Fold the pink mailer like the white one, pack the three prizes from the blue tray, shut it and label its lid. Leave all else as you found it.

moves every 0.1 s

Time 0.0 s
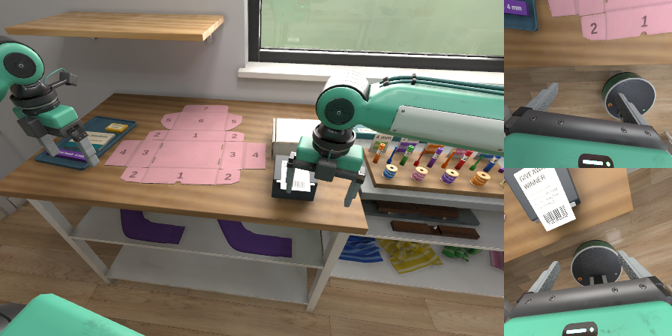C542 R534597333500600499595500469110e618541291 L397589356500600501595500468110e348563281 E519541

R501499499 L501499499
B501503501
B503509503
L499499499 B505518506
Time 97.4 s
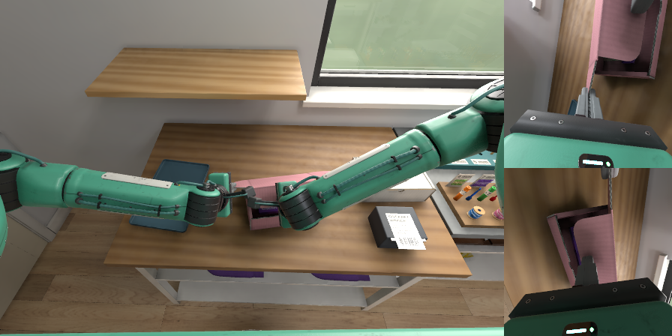C549 R520651347492579561490438578000e603557325 L485647359522565573504574433002e385584312 E499549

R500501503503500500500
R501496492493500499500
R501491486487500498500
R503485485484500498510
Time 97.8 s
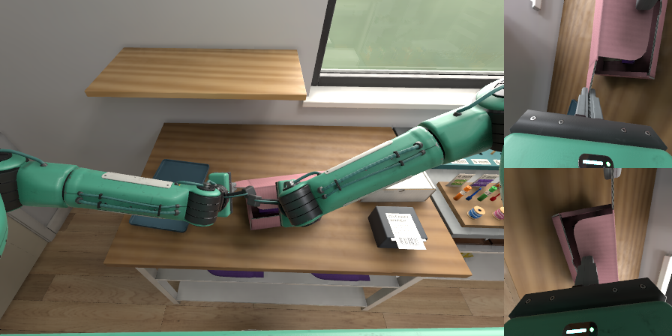C549 R520649343493585552488447584000e604557325 L485647359522565573504574433002e385584312 E499549

R512473487484500498507
R523463492489500499508
R540464502499498502500e547470468
R554471513507496505518
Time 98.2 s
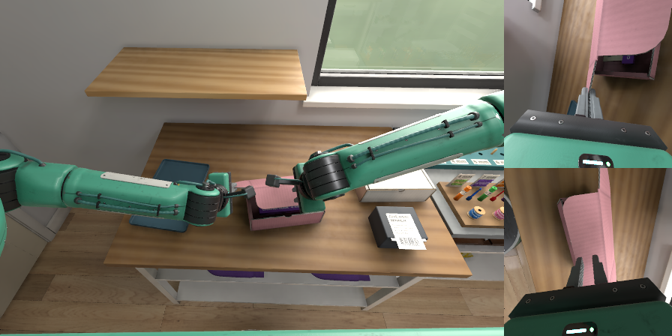C549 R533635343491589544487455588027e617543316 L486646358523565572504574432002e385584312 E499549

R561482521510493509500
R561491524510490513510
R560497525511488515500e564521422
R555501524512488514500e549529428
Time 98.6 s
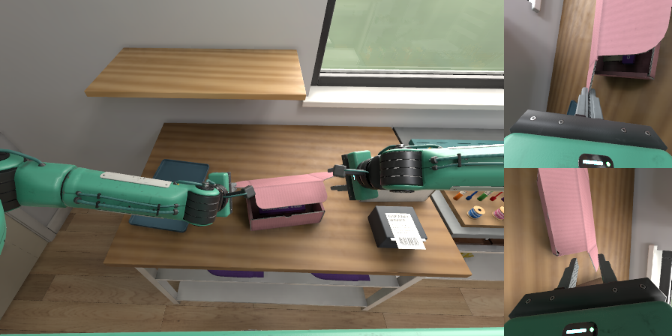C549 R558632354468578554485439578038e647547287 L485647358523565572504573432002e384584312 E499549

R538514519514491509500e528535454
R518525512514495504500e511536480 Le501501500
R503519505509497501500
R499506501504499500503
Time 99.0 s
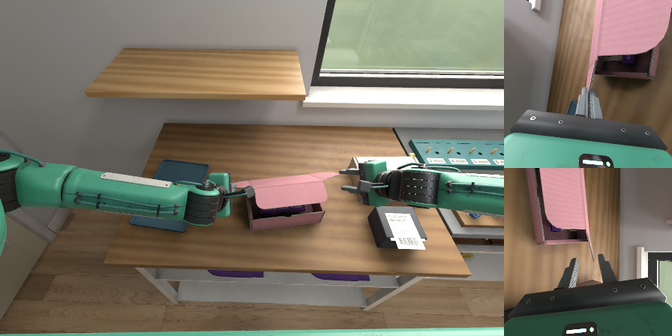C549 R566640359459566562483427566038e654560273 L485647358523565572504573432002e384584312 E499549

hold
R498499498
hold
hold
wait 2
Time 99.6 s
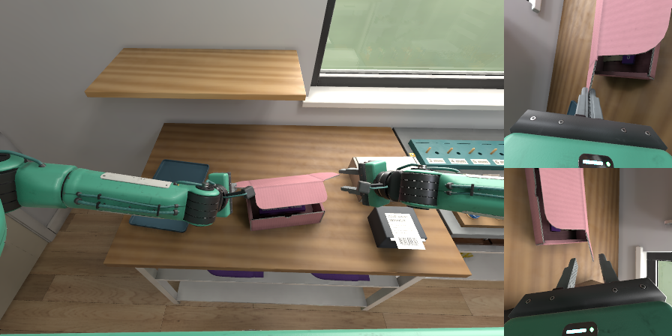C549 R566640359459566563484427566041e655561273 L485647358523565572504573432002e384584312 E499549

hold
R498499499
hold
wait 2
R498506509500500500493
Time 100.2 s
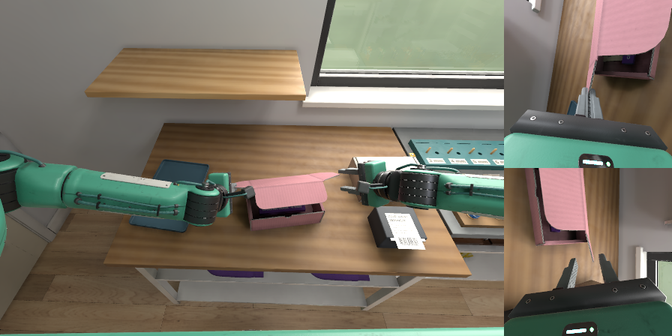C549 R566640359459566563484427566041e654561273 L485647358523565572504573432002e384584312 E499549

R497513520500500500487
R497517524
R497516522500500500472
R498509513
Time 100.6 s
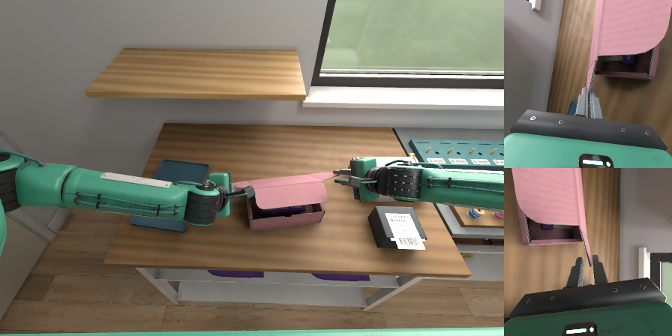C549 R565646368458566563484427566007e650564282 L485647358523565572504573432002e384584312 E499549

hold
hold
R499499500499501500500 L499499499498500499500
R498496501492503501500 L498495501492499498500
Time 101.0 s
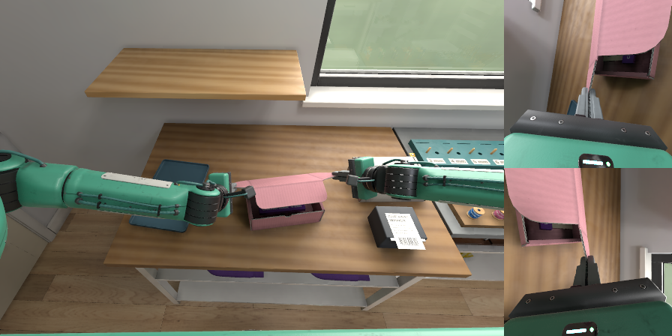C549 R564647369458566562484427567002e649564283 L485647359523566572504573432002e384584312 E499549

R497492501484505501500 L496492503485498495500
R495490501480507501500e480457529 L495490503480496493500
R494490499478509502500e478461526 L494490502478494493500
R495491497476514503500e484479518 L495491500477490492500
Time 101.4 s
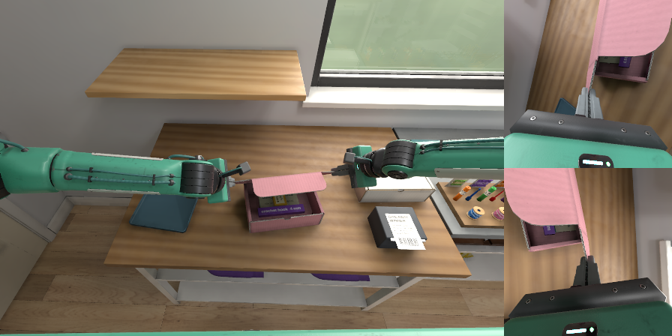C549 R563644370461580545493448585002e643547293 L484643360526580554514552416002e382576312 E499549

R494492494474519503500e494506509 L495492499475484490500
R493493490475525504500e501523503 L497493495476478490500
R493495486479530505500e500517502 L500495491480473491500
R492497483485534506500 L504497488485469493500e507508504
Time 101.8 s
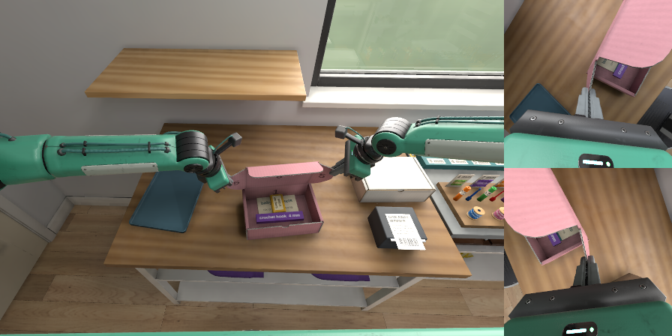C549 R560641366467591527527482595002e642551294 L483640359527590534546519413002e381574312 E499549

R490499481492536505500 L506499485492466494500e513510506
R488501480498537506500e502515498 L509500483497463495500
R488503481503536506500e506531495 L512503484503464495500
R488505482507536507500 L514505484506464495500
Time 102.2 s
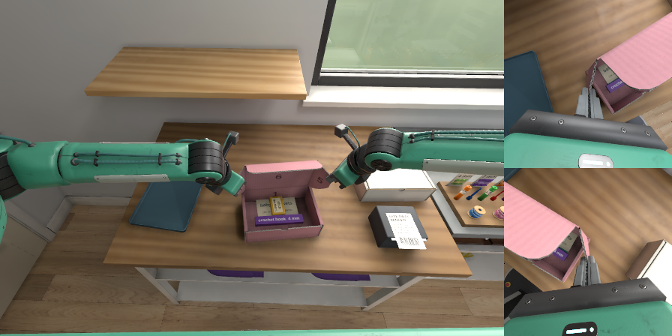C549 R556641358477590537574491567002e643556293 L487640353516589542585509447002e387580314 E499549

R487507483509536508500 L516507485508464494500
R486509484511534509500 L515509486511466493500
R486509486511531510500e488533510 L514509488511470492500
R489510488511525509500e488531509 L511509489512476492500
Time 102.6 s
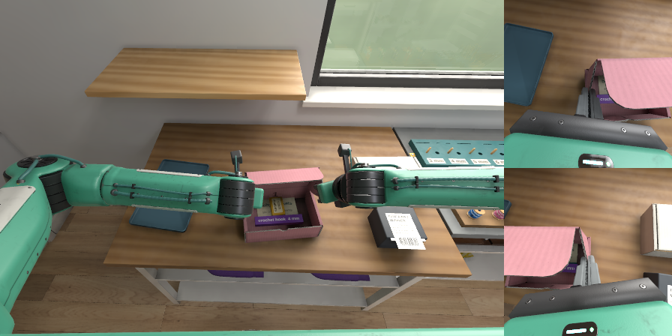C549 R550644352490580559597496522002e641570295 L493644348499580560600505496002e401595317 E499549

R492511489513517508500e490530504 L508511489514482494500
R496514488516510506500e493532497 L505513488516489496500
R499518487520505504500e496534492 L502517487519496499500
R501520488521502502500 L500519487521499501500
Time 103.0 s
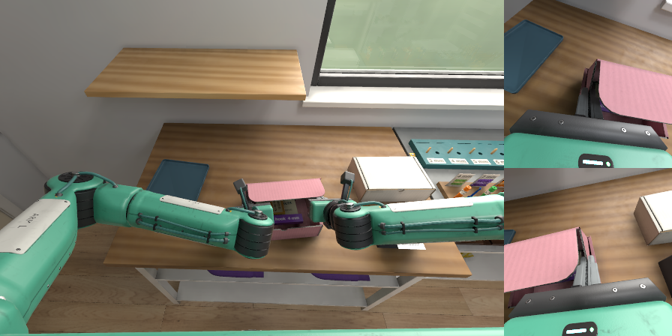C549 R548650347494562578600503505002e638584294 L496650343491562578599498513002e411605315 E499549

R501519490520501501500 L500518489520500501500e513516494
R500516492516500501500 L500515492516500500500e511512496
R500512495511500501500 L499511494511500500500
R500507497506500500500 L499506496507500500500
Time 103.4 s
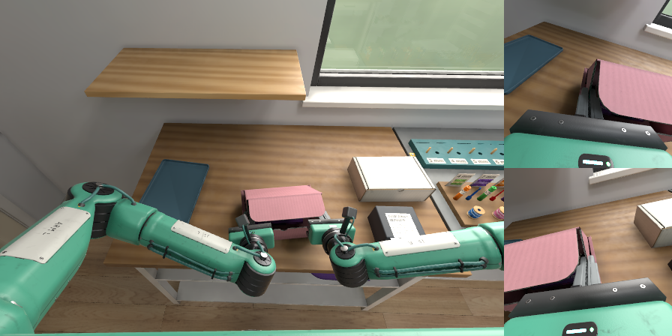C549 R548657344493541591600504506002e636595290 L496657340489541591599497513002e416611314 E499549

L499502498
R500501499500501500500
hold
hold
R500500499499501500516
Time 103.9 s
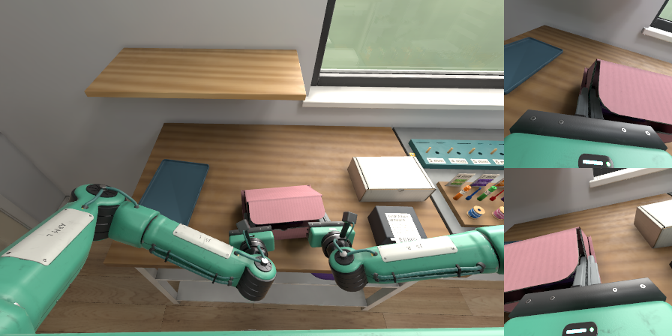C549 R549658344493539592600504506002e636596290 L496657340489539592599497513002e417612313 E499549

hold
hold
hold
R499496493
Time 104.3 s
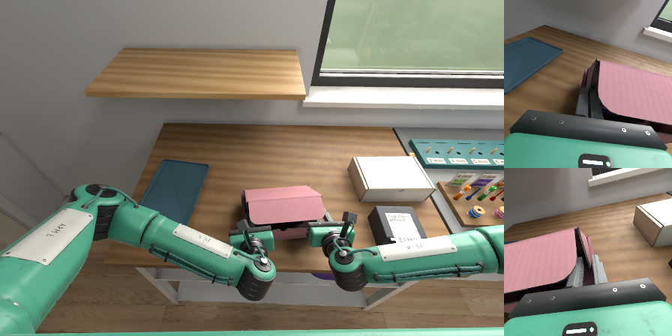C549 R549658344493539592600504505018e636596290 L496657340489539592599497513002e416612313 E499549

R500490479
R507485476495499498500e514486491
R520482489484496495500e525462487
R525481503478492492500e529446486
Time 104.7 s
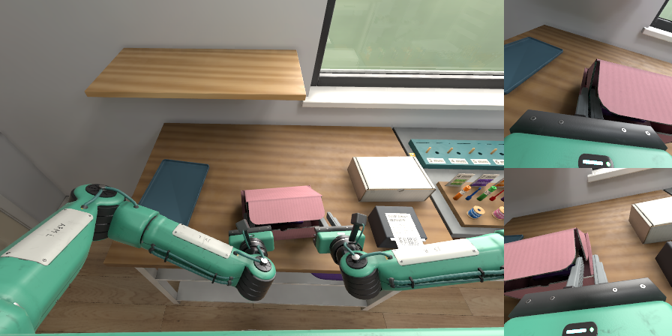C549 R553653337493549587600501508018e642589286 L496657340489539591599497513002e416612313 E499549

R517481507480486488500e521447491
R508482507484482484503e511457498
R501483506487480482500e503465505
R499483505488479481500e500466509
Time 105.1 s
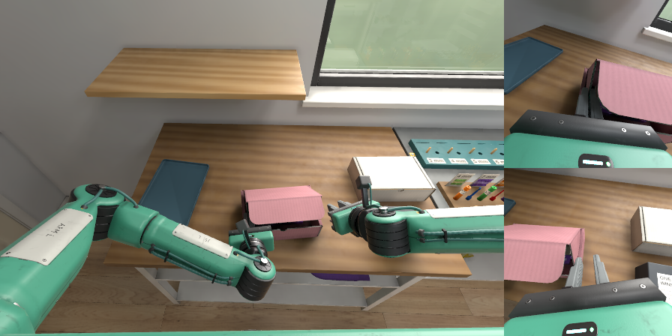C549 R558645341487571569593485533021e648570284 L496657340489539592599497513002e416612313 E499549

R499483504489478481500e496465512
R499483504489478481500
R500483504489478481500
R497483503490478481504
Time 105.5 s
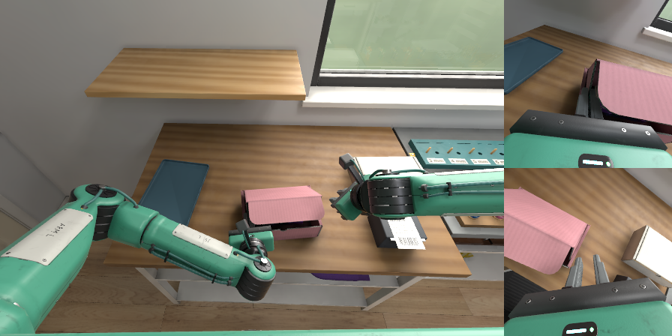C549 R558638343489584552570469564021e646555289 L496657340489539591599497513002e416612313 E499549

R491485501490477482500
R480489499490476484508e473479530
R465495497490475486500e464482539
R454499494491474488510e455484544
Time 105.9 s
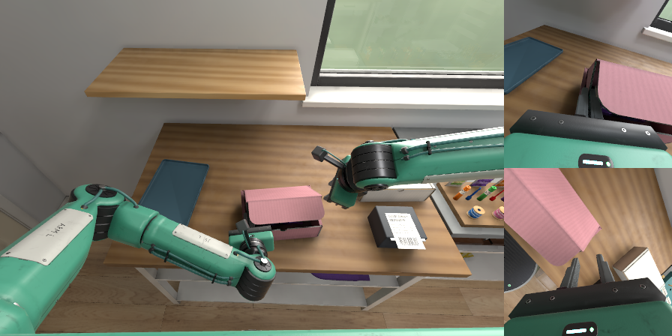C549 R550634343494593537534468588033e635545301 L496657340489539592599497513002e416612313 E499549

R449500493491473489500e448484544
R451503493491475491505
R459508494493478493500
R472514495495485495500
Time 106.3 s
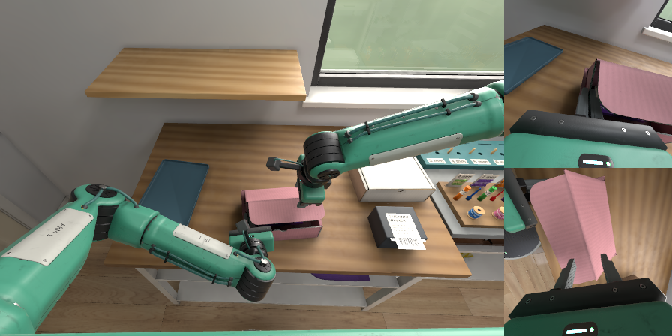C549 R530636340497597523495477597048e615541317 L497658340490539592599497513002e417612313 E499549

R487515497
R497512498
R501505499500500500500
hold
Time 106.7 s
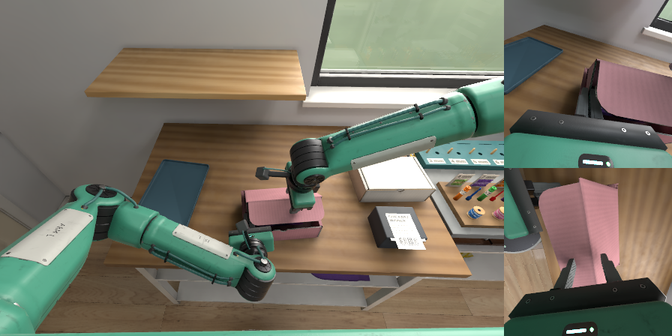C549 R527641339498598520489479597048e610543320 L496658340490539592599497513002e416612313 E499549

hold
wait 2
R500500499
hold
hold
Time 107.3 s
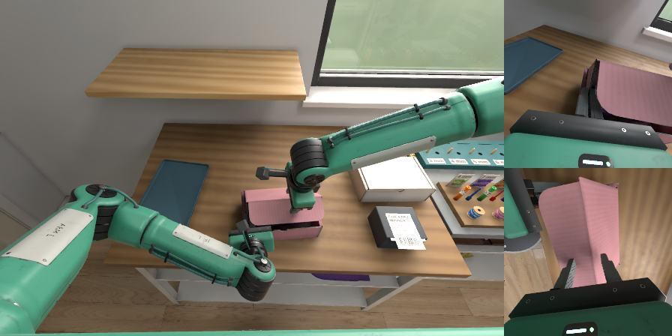C549 R527641339498598520489480597048e610543320 L496658340490539592599497513002e417612313 E499549

L499500499500500499516
hold
L500499499
hold
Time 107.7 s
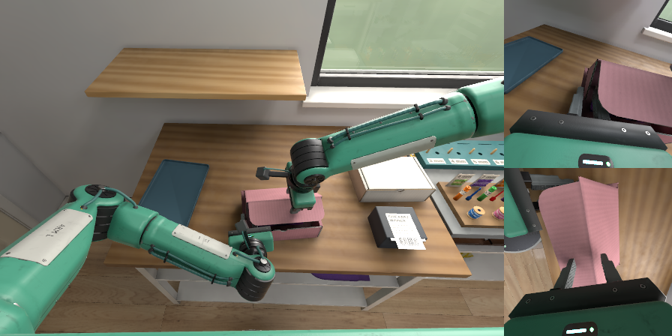C549 R527641339498598520489480597048e610543320 L496658340490539592599496513018e416612313 E499549

L500497495
L501492482
L499486473497500501500e501501500
L485483481485501501500e480489502
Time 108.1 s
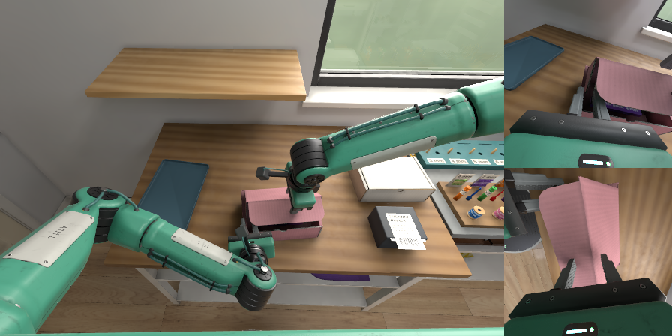C549 R527641339498598520489480597048e610543320 L496655333490541591599497512018e417613312 E499549

L472484499475504503497e456474503
L470488517474509508500e452462505
R499499500 L476492529477515513500
L482495535479518515500
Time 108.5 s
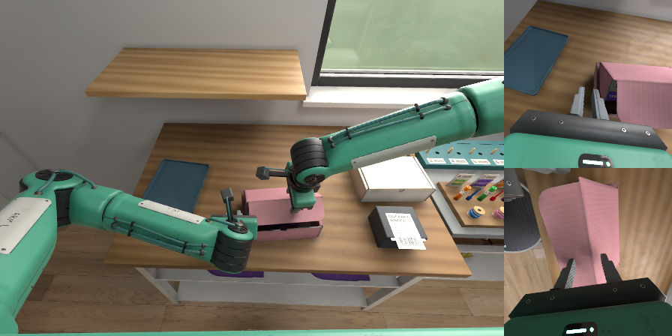C549 R527641339498598520489480597048e611543320 L486650339494569572599511499015e400598315 E499549

L487497536480520515495
L495500537481522514500e491460510
L503503537481523512500
L510505537481524510500
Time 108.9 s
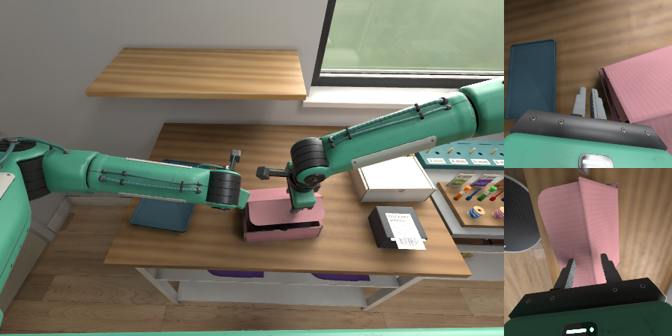C549 R527641339498598520489480597048e610543320 L483650355497586550589525463009e395582319 E499549

L515506536482525508491
L517506535482525508500
L520507533482526508500
L530508527484527507500
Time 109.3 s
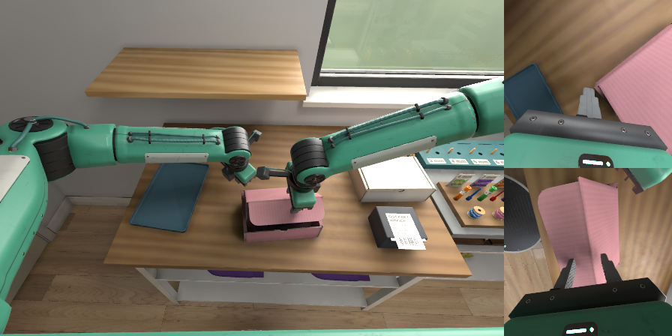C549 R527641339498598520489480597048e610543320 L490653371499597525566519427000e407576324 E499549

L542511519486529505500
L554513509488530503500
L559514503490529502500e570514504
L552511500492524501500e565511500
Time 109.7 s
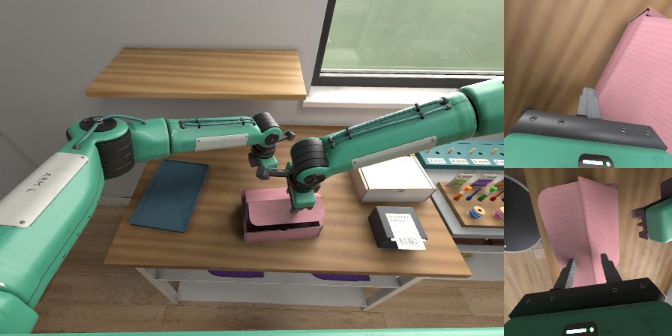C549 R527641339498598520489480597048e610543320 L512658377500600505528505404000e433580328 E499549

L540509499494518501500e553509496
L520504499498510500500
L505501499
hold
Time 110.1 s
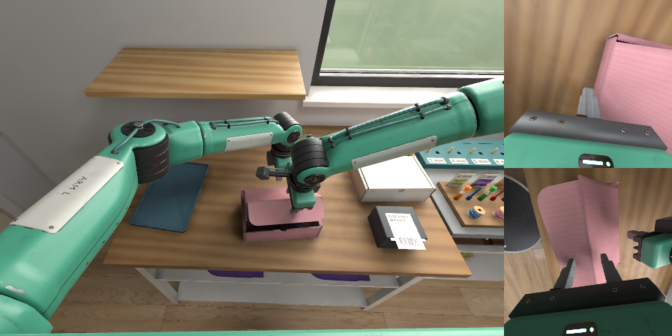C549 R527641339498598520489480597048e610543320 L522661377500600500511500401000e446582328 E499549

L498499498500500500500
hold
hold
L501509494500501500500
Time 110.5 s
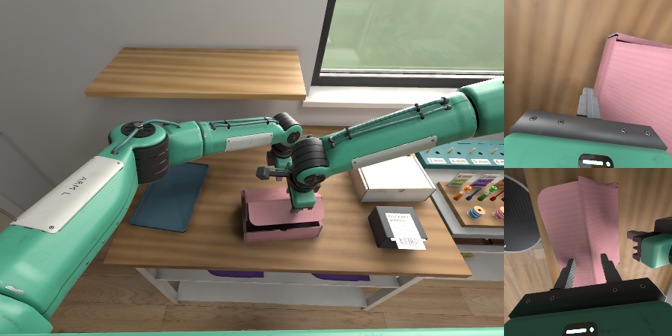C549 R527641339498598520489480597048e610543320 L522661377500600500511500401000e447582328 E499549

R499500499501500500503 L501519490500502500500
R499503498502501500500 L501518489
R498506497505502500500 L500511491
R498508499512501501500e497508503 L499505494
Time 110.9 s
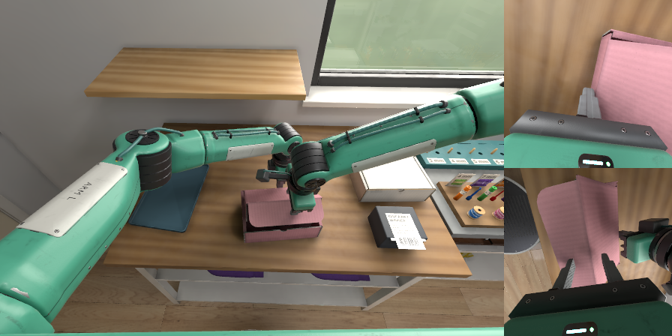C549 R527642339498597524491476597051e610544320 L523668373500600500509500400000e447586327 E499549

R498509502519500502493e498513503
R498509504522500502500e497519504 L499500498
R498510504522500502492
R498509505520500502500
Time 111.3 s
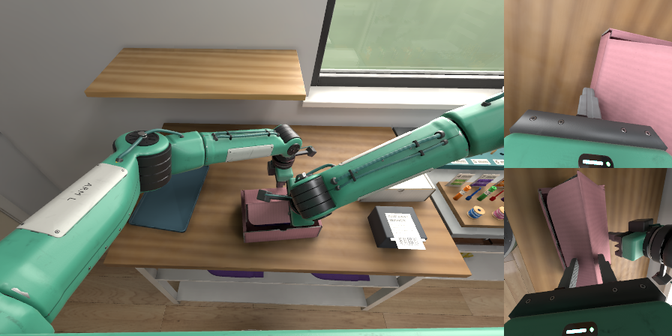C549 R527647340495586551492449586037e609552322 L523668373500600500509500400000e447586327 E499549

R498507506517500501492e500532501 Le502502499
R498506505513500501500e502531498
R499507504510500501497e504526497
Re501515498
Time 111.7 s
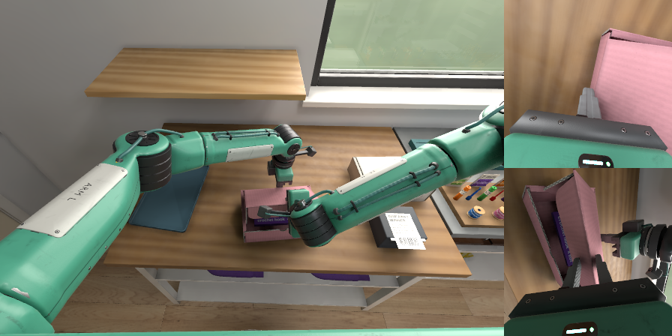C549 R526650342493574567493433574027e609564322 L523668374500600500509500400000e447586327 E499549

hold
hold
hold
R499504501
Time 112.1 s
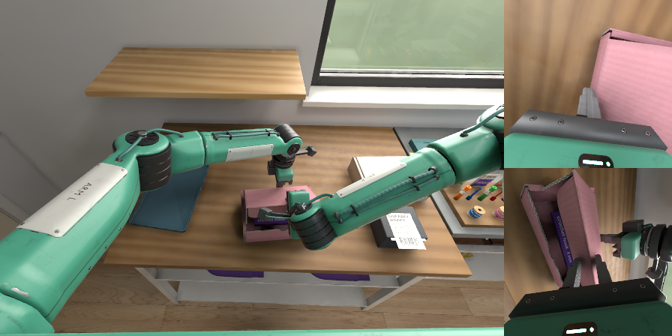C549 R526650342493574567494432573027e610564321 L523668374500600500509500400000e447586327 E499549

R499508500
R499511498499500499500
R499511497496500499503
R500512495490500499500
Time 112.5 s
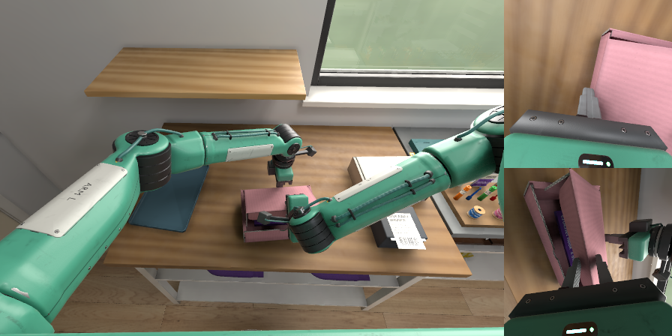C549 R526654340494575566493434575031e609567322 L523668374500600500509500400000e447586327 E499549

R500511494485500498510
R501512491481500498500
R500513489479500498509e498488502
R500514489482500498500e495492503
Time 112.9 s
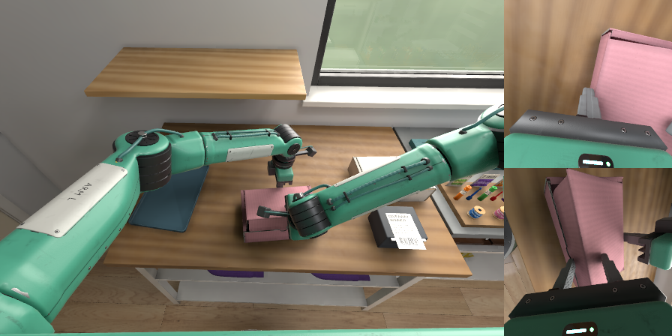C549 R527659337496589545492455589050e609563322 L523668373500600500509500400000e447586327 E499549

R500513490488500499500e495499502
R500514492494500499500
R500514495
R499513497499500500500
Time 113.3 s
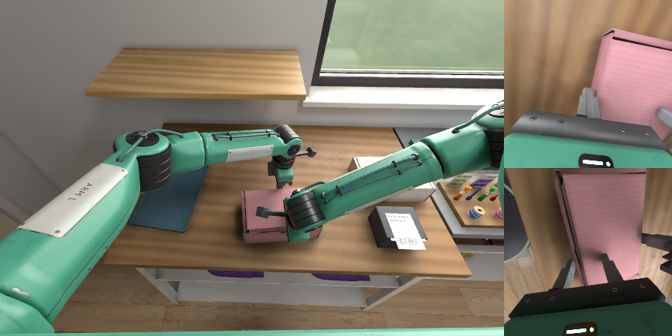C549 R527665334497594535491465593051e608565322 L523669373500600500509500400000e447586326 E499549

R499510498
R499506498
hold
R500500499
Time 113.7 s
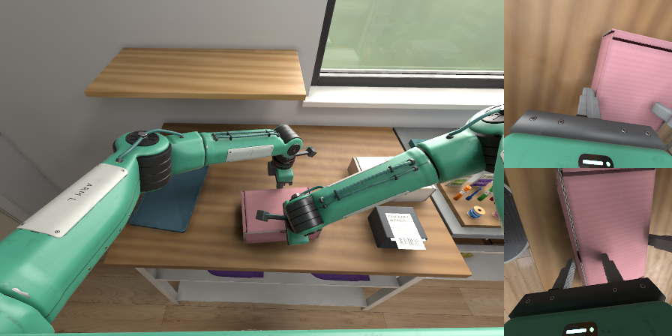C549 R527668334497594534491465593051e607567322 L523669373500600500509500400000e447586326 E499549

hold
R500497499 L499497500
R502483500501500500500 L498487503
R509469504503500500491 L496476505501500500510
R528469511510500501500 L486470500501501500507
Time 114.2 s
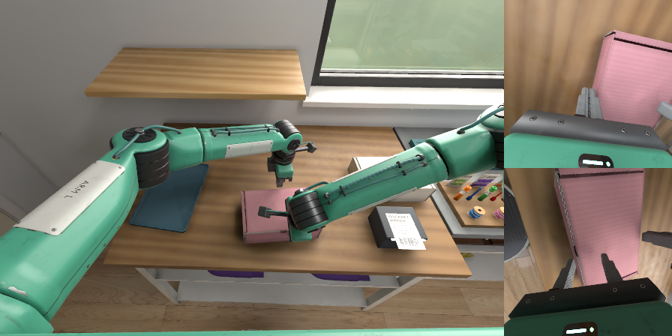C549 R529662334496593536491464593041e611563321 L522664374500600500509500400010e446584327 E499549

R549475518517500501492e557498462 L475469493e468480506
R561480518520500501500e570514444 L465476485500500500506e458483504
R565484514521501501497e568515434 L459484479500500500511e452488501
R564490500520502501500e561518427 L456488476
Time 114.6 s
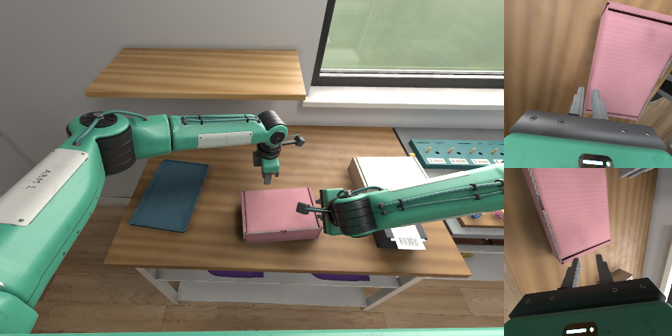C549 R552653342495580559493440580030e637565299 L509654369500600501509501400015e427577329 E499549

R562495486518502501500e552517421 L456489477500500500503
R559500472516503500500e542511422 L462490480
R555504463514504500500e532507424 L472493484
R553507460513504500500e524500429 L484497490
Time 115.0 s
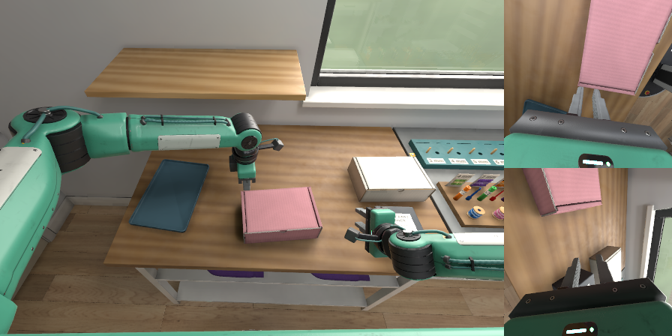C549 R578653333497564577497423564030e657570266 L494650361500600502509502400018e410573326 E499549

R553507460513503500500e517491435 L494499496
R552507460512503500500
R550506460512503500500
R542504466511503500500
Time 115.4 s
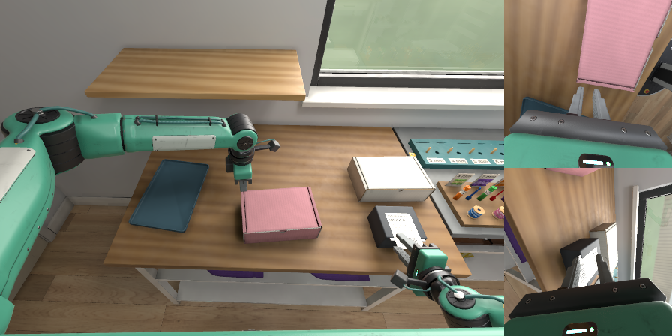C549 R601656316501549587501413549030e662565241 L492650360500600501509501400018e408573326 E499549

R532503473508502500500
R517501486
hold
R500499500501501499500
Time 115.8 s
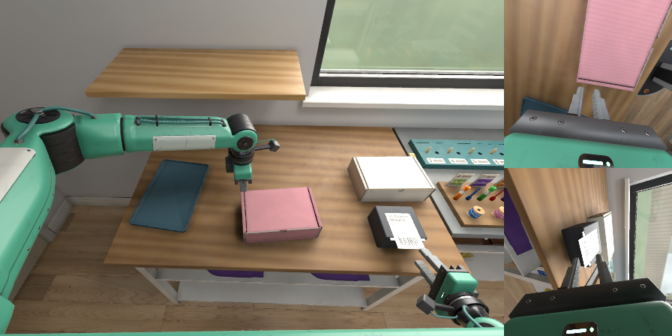C549 R611658309502543590502410543030e662561235 L492650361500600501509501400018e409573326 E499549

hold
R499498499500500500500
hold
hold
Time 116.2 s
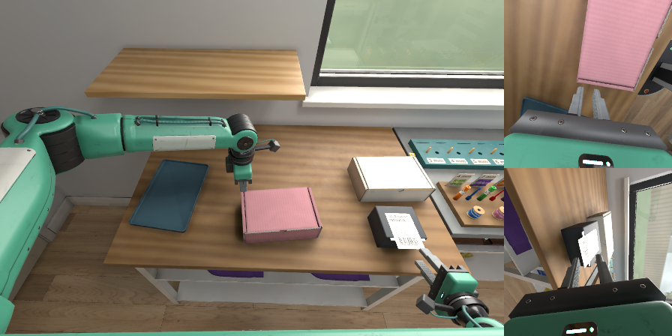C549 R611657309503543590502410543030e662562235 L492650360500600501509501400018e409573326 E499549

hold
hold
R499499500
hold
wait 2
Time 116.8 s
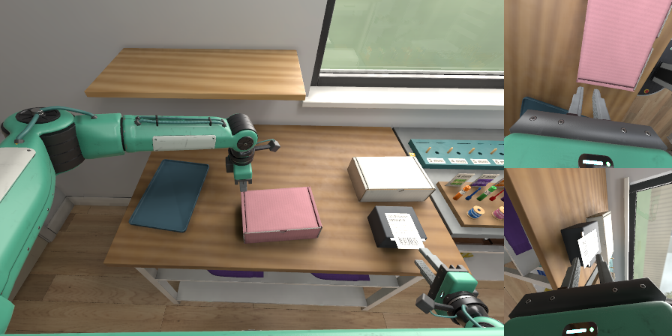C549 R610657309503543590502410543030e663562235 L492650361500600501509501400018e409573326 E499549

R501507507
R504515515
R505516520
R504513520500499500500
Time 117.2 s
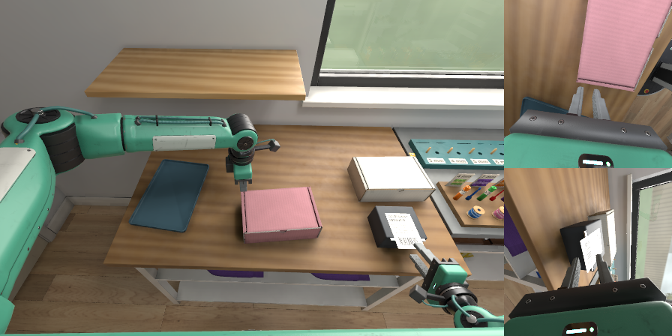C549 R612663316503542591502409542030e662565241 L492650361500600501509501400018e409573326 E499549

R501507515
R500503509
R500500504
hold
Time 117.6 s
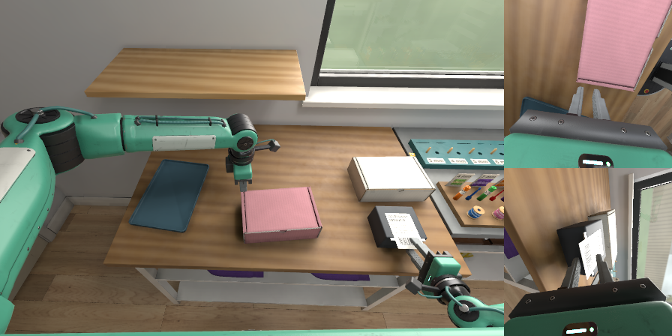C549 R613665320502542591501409542030e662567244 L492650360500600501509501400018e409573326 E499549

R499499499
R499499499500500499470
hold
hold
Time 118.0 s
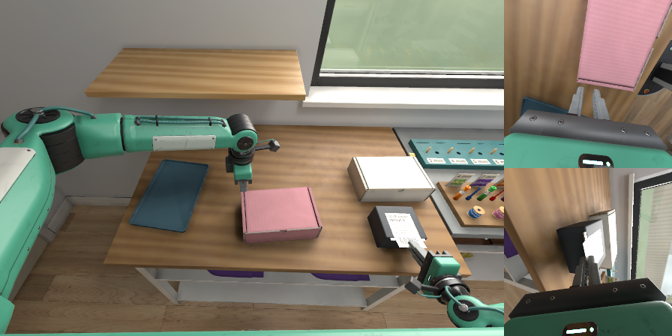C549 R613664321502542591501409542002e662567244 L492650361500600501509501400018e409573326 E499549

hold
R499504496
R499496495
R499485493
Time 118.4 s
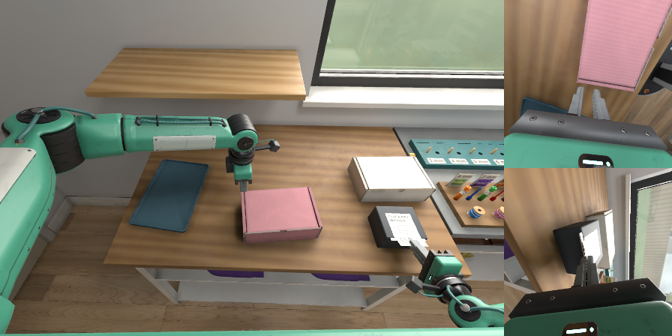C549 R613662320502541591501409541000e662567243 L492650360500600501509501400018e409573326 E499549

R498471485498500500500
R497463478
R498465477
R498473480
